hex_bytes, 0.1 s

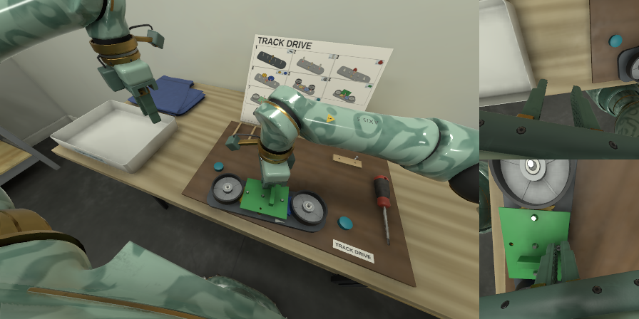R 69 366 217, -1 100 0, -5 0 100, 7. L -218 234 333, 0 100 0, 72 0 -69, 35. Base. Camera 424, 0 78 63, 100 0 0

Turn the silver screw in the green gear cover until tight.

800800800800800800FFF800800800800800800AE1800800800
